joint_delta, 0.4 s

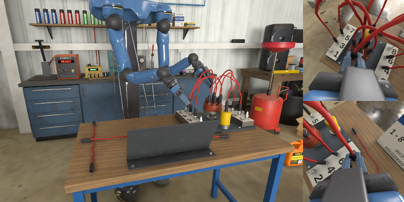R joints -14 13 92 16 -65 -31, 623 -21 186, 55 39 -73, 66 -74 10, 18. L joints 6 -3 123 -2 -77 -7, 542 274 249, 68 11 -73, 4 -99 -11, 18. Torso joints 825. Base. Camera 1353 -784 515, -79 54 -30, 57 82 0

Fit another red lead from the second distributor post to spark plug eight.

R466561313574677503483 L523505388509675582482 B500500500
